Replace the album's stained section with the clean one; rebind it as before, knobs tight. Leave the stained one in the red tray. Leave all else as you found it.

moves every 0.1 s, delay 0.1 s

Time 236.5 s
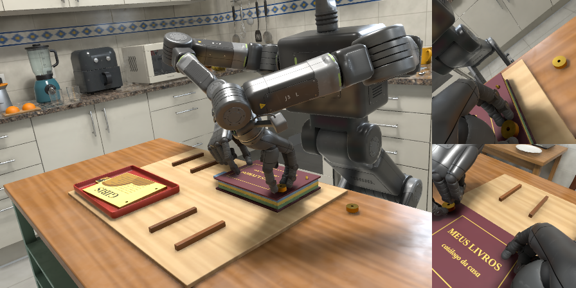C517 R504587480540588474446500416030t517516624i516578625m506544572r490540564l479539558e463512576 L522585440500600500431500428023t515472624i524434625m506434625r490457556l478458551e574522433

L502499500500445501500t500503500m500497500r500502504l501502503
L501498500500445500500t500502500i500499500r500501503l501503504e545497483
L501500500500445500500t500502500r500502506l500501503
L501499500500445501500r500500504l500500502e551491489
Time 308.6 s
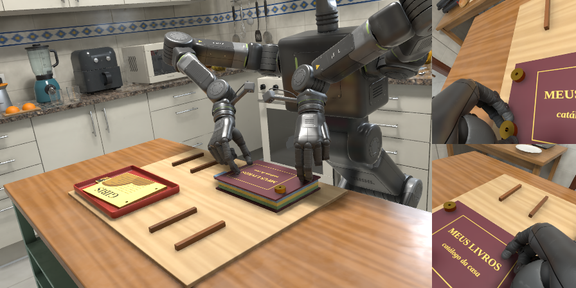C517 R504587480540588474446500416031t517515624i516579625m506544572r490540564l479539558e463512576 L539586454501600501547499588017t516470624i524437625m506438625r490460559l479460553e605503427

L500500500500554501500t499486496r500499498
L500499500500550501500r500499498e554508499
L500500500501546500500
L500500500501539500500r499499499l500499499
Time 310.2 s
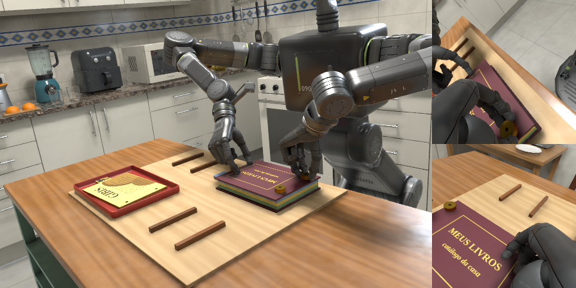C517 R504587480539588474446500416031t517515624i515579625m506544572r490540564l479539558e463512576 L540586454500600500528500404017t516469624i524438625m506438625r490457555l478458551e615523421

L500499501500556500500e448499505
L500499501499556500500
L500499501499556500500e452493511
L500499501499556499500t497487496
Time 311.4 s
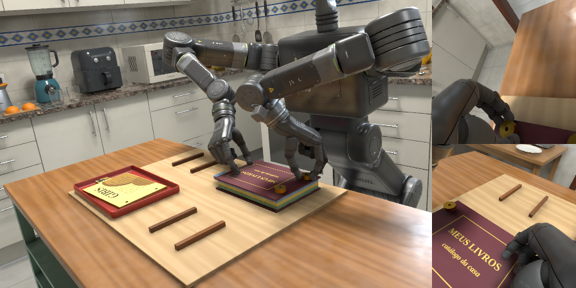C517 R504587480540588474446500416031t517515624i516579625m506544572r490540564l479539558e463512576 L539586454500600500403500524016t516468624i524438626m506438625r490457555l478458551e579515431

hold
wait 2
Rm500500501r500500501 Lt497493498i499504499m500503499
Rt498496500i499504500l500500501 L501499500500500501500t500499500i500501500m500501500
Rt498492500i499508500m500500502r500500502 Lt500501500i500499500m500499500
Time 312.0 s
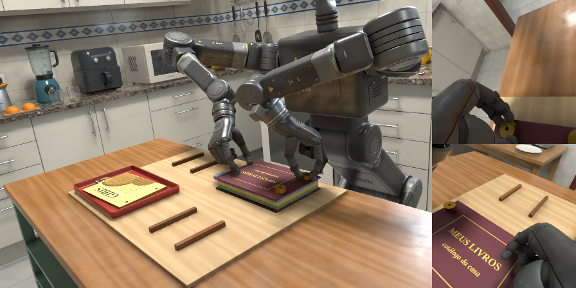C517 R504587480540588474446500416031t517515624i516579625m506544572r490540564l479539558e463512576 L539586454500600500403500525016t515469624i524437626m506438625r490457555l478458551e579515431

Rt498489500i499510500 Lt500501500i500498500m500498500
Rt497489500i499510500l500500501 Lt500502500i500498500m500497500
Rt497490500i499508500 Lt500502500i500497500m500497500
Ri499507499 Lt500507500i500493500m500492500r500502502l500501502
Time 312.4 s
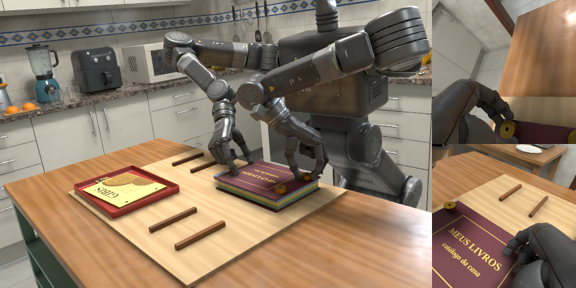C517 R504587480540588474446499416043t517508625i515587626m506543574r490540566l479539559e463512576 L539586454500600500403500525022t515472624i524435626m505435626r490457555l478458551e580515431

Rt496493499 Lt500512500i500488500m501488500r500501503l500501503
Lt500516500i500485500m501485500r500502507l501502506
Rt496500500i500498501 Lt500517500i500483500m501484500l500501504
Rt498505500i501494501m500500498r500500498l500500498 Lt500513500i500487500m500488500l500500502
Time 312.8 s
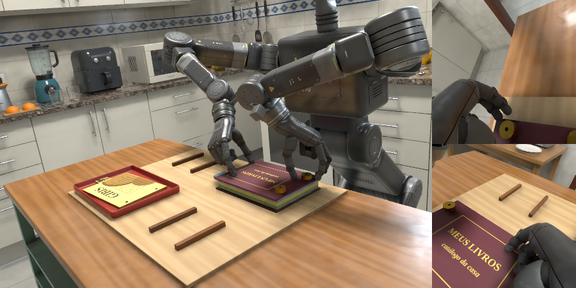C517 R504587480540588475446500416050t517503624i515592625m506543574r490540566l479539560e463512576 L539586454500600500403500525050t515485625i524421626m506420626r490459561l478460555e580515431

Ri501493501m500500497r500500497 Lr500500502l500500502
Rt498505500m500500497l500500497 Lr500500502
Rm500500497r500500497 Lr500500502
Lr500500502l501500501
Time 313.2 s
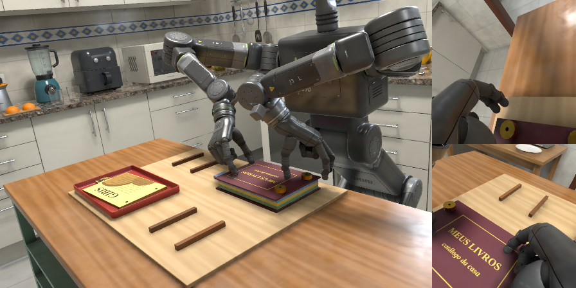C517 R504587480540588474446500416046t517505624i516589626m506544570r490540562l478539557e463512576 L539586454500600500403500525070t515496625i524410626m506411626r490460565l478460558e580515431

Rt498503500i499497500m500500498l500501499 Ll501500501
R501500501i499498500 L501498501r500500501
R501492501t498502500m500500501 L501496501l500501501
R501480502r500500501l501500501 L500493500
R498466505499501501500t499498500i500502499m500500505r500500502l500500502 L501489500e500492502
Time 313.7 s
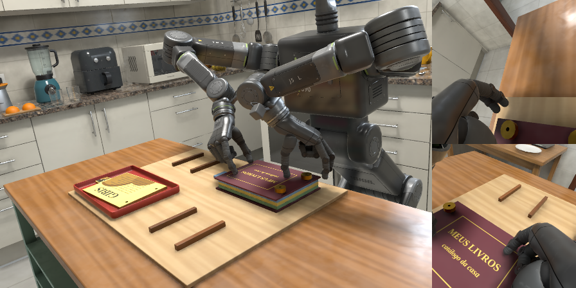C517 R504585480540588475446500416043t516507624i515587626m506544570r490540562l478540556e463511576 L539585454500600500403500525070t515496625i524410626m506411626r490460566l479461559e580515431

R494460512497501502500 L501487501500496500500e499485504
R486460521494502503500t500498500i500502500r500500502l500500502 L501488502498486499500
R481463528492503503500r500500502 L500490501496474497500
R479468529492503503500 L499491501496463495500
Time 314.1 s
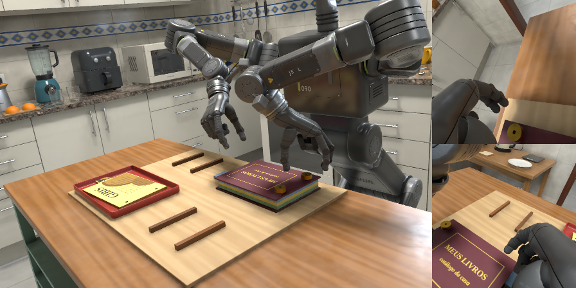C517 R498567488535587466444491418047t515505624i515590625m506544574r490540564l478540558e466501593 L539580454502600497400502505070t515496625i524410626m506411626r490460566l478461559e580510432

R482473525493502503500r500500502l500499501e506506547 L499490500496456494500e500496501
R487481518495502502500e504511536 L500488497496454493500e504494500
R493488511497501501500e503508521 L501485495497454493500e510498495
R498494505e501504511 L502484492499453492500e519505490
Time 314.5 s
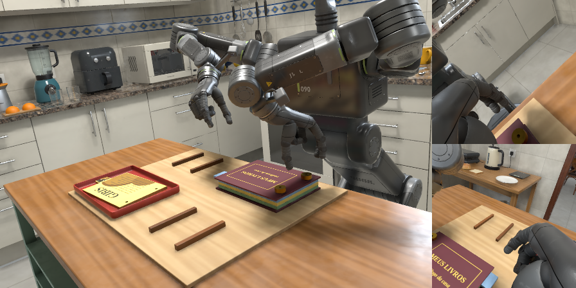C517 R491559496532585458442483421047t515505624i515589626m506544574r491540566l478539559e468505609 L539575454514599497419510443070t515496625i524410626m506411626r490460566l478461559e581509432

R501497501500500501500e500501503 L503483490501453492500e524504488
Re500500499 L504483489502453492500e529502488
L504482489503454493500e536504487
L505484487504454494500e544515485
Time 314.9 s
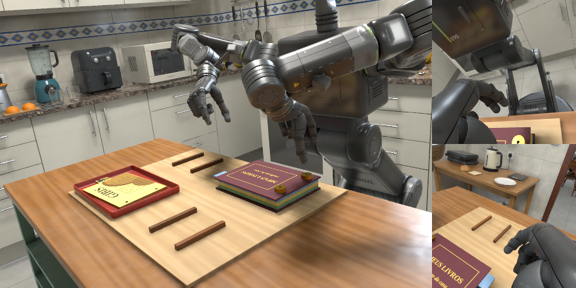C517 R491558496531585458442482421047t515505624i515589626m506544574r491540566l478539559e468505610 L540568450523596513476519405070t515496625i524410626m506411626r490460566l478461559e594511426

L506486484505454494500e551522485
L507487483507454495500e556527488
L507488485507455497500e560530493
L507489486507454498500e563525499
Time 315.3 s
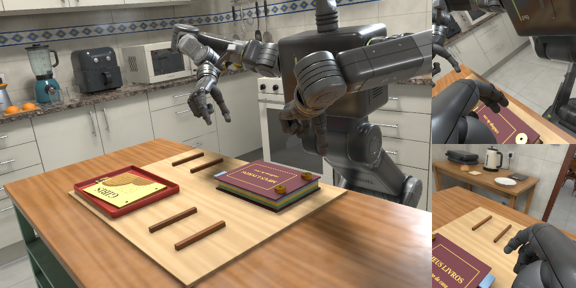C517 R491558496531585458442482421047t515505624i515589626m506544574r490540566l478539559e468504610 L542562443513593535542527414070t515496625i524410626m506411626r490460566l478461559e617522422

L507491489508454499500
L506492492508455501500
L505493494507458502500
L505494495506465502500
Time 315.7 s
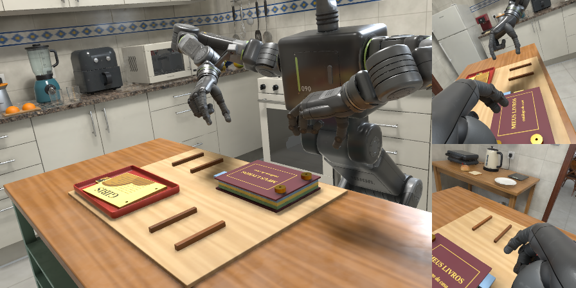C517 R492558496531585458442482421047t515505624i515589626m506544574r490540566l478539559e468505610 L544559439485588545585535461070t515496625i524410626m506411626r490460566l478461559e644527426

L503495496504475502500
L501496498
L500499500500497501500
L499500501
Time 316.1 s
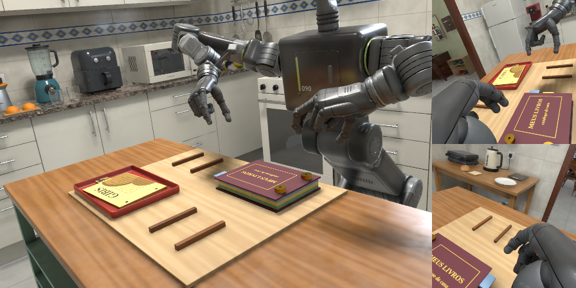C517 R492558496531585458442482421047t515505624i515589626m506544574r490540566l478539559e468505609 L544558438473586543591538482070t515496625i524410626m506411626r490460566l478461559e653529430

hold
hold
hold
hold
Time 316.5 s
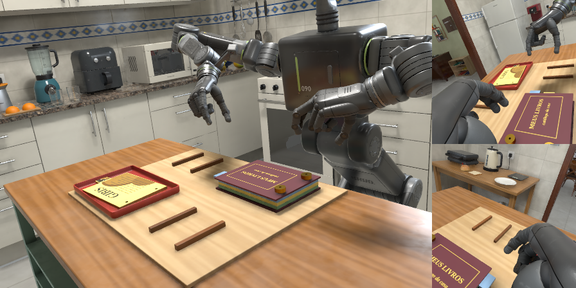C517 R492558496531585458442482421047t515505624i515589626m506544574r490540566l478539559e468505609 L544558438473586543591538482070t515496625i524410626m506411626r490460566l478461559e653529430

hold
hold
hold
hold
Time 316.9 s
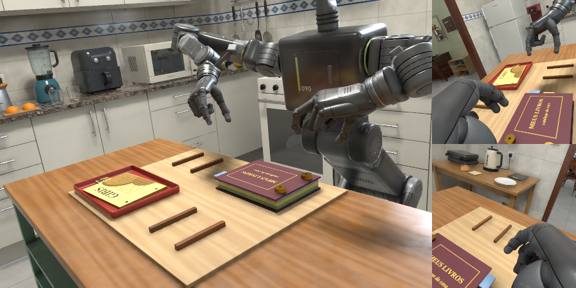C517 R492558496531585458442482421047t515505624i515589626m506544574r490540566l478539559e468505609 L544558438473586543591538482070t515496625i524410626m506411626r490460566l478461559e653529430

done
